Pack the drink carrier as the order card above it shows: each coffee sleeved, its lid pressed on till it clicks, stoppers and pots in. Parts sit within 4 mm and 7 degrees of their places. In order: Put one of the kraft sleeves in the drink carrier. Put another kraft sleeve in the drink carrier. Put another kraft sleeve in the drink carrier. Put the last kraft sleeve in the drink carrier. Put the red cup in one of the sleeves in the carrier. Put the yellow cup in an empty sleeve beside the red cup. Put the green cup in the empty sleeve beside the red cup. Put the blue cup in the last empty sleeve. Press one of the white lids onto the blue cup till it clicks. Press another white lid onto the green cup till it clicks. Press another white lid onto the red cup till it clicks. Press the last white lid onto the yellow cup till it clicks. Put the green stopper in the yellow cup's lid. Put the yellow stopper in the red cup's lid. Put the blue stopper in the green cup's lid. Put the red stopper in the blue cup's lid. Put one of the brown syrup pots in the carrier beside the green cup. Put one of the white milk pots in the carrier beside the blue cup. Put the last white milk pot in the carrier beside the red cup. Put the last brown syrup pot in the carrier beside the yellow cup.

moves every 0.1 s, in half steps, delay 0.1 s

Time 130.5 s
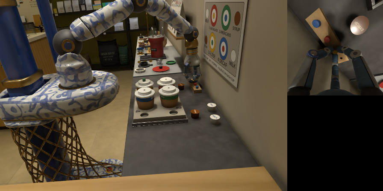C526 R560604509507600500448503585012t500487647i512507648m487507647e494498480

Rt500508496i490494494m508495495
Rt500510494i486493492m511493492
R500490500t500508496i489494494m509495495
R500476500
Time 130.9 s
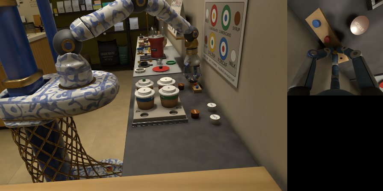C526 R560604509507600500448503585009t500488646i510506647m488507646e494498480

R497466497
R493460491
R480456480500502500500
R462452463500506500500
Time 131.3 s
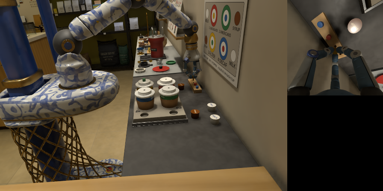C526 R559596508507600500448503585009t500488646i510506647m488507646e492493478

R448450450500508500500
R442452443500508500500t500509496i488493493m511494494
R437456439499510502500t500510495i487492492m512493493
R435456439499512502500i486492492m513493493
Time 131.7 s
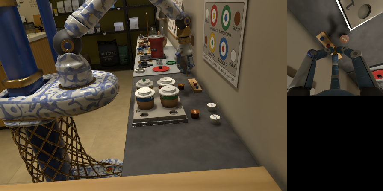C526 R547585497508600500453503588009t500488646i510506647m488507646e483477472

R435456439499512502500
R435458439499510504500
R435460439499510504500
R435462439499510502500
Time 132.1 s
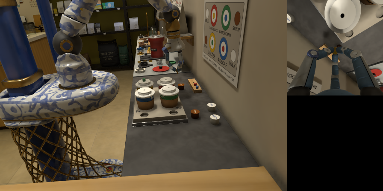C526 R533576483508600500460503592009t500488646i510506646m488507646e470463464

R440470443499510502500
R451482453499508502500
R465498466
R481510481t500508496i489493493m511494494
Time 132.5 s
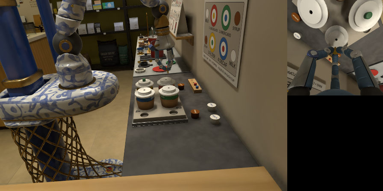C526 R521571471508600499466503594009t500488646i510506646m488507646e457455458

R493512491t500507497i491494495m509495495
hold
R498500499499502502500
R500500500
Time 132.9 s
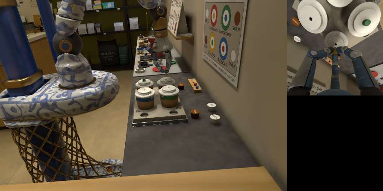C526 R519572470507600499467503594009t500487646i511506647m488507646e457454457

hold
hold
hold
R500502500
R500506500
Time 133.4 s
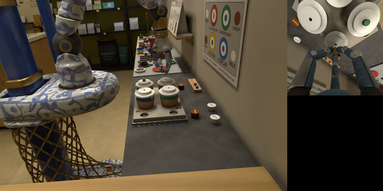C526 R519573470507600499467503594009t500487646i511506647m488507646e457455457

R498510499
R498510499
R500510500
R500510500
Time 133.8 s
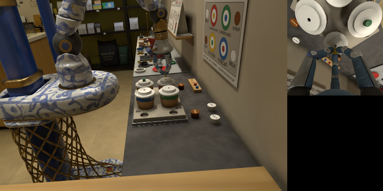C526 R519575470507600499467503594009t500487646i511506647m488507646e458455458

R500510500
R500510500
R500510500
R498510499e503504510
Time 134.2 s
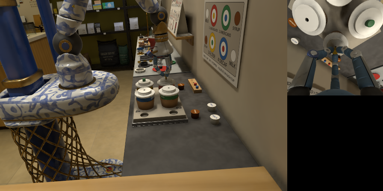C526 R519577470507600499467503594009t500487646i511506647m488507646e460456458

R498510499
R500510500
R501510498
R500510500
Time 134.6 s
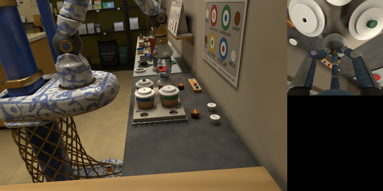C526 R519580469507600499467503594009t500487646i511506647m488507646e461457459

R500508500
hold
hold
R500500500t500506497i492495496m508496496
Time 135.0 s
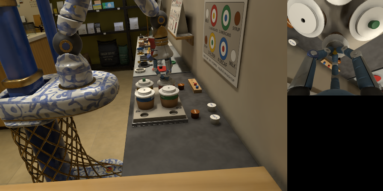C526 R519581469507600499467503594009t500487646i511506647m488507646e462457459

Rt500502499i497498499m503498499
R500498500t500499500i501500500m499500500
Rt500499500i501501500m499501500
Rt500498500i502501500m498501500
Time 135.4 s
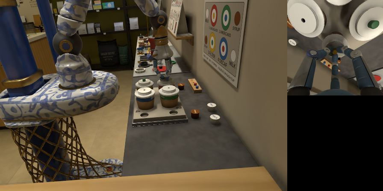C526 R519580469507600499467503594012t500486647i512506647m487507646e462457459

R500496500t500498500i502501500m498501500
R498480499t500494500i506503500m495503500
R500466500t500494500i506504500m495503500
R505462504m497502500
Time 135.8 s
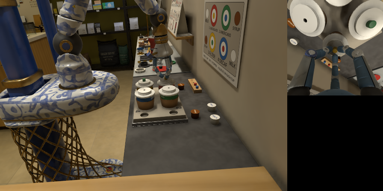C526 R519578469507600499467503594020t500482647i515508647m484509646e460457459

R514466507
R531482513
R546498520503500499500
R558518527
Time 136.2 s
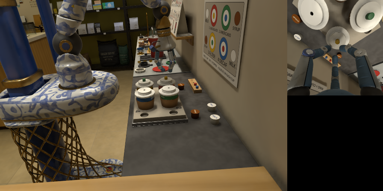C526 R524572472507600499467503594026t500479647i519511647m482510646e459456459

R568532530
R575544533
R579552534
R578556536
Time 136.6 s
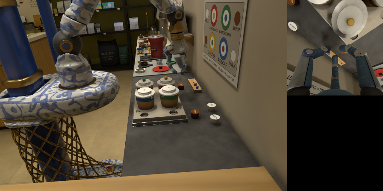C526 R540580479506600500467502594026t500479647i519511647m482510646e472464463

R577556536501498498500
R571554534
R562552528
R544544520
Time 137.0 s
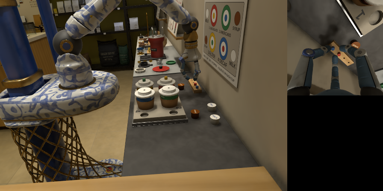C526 R556592487506600500467502594026t500479647i519511647m482510646e487480468

R524532511
R509516505
hold
R500500500
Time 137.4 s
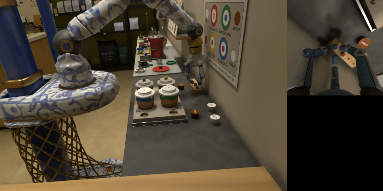C526 R560598489507600500467502594026t500479647i519511647m482510646e492489470

hold
hold
hold
R500514500
R502528501
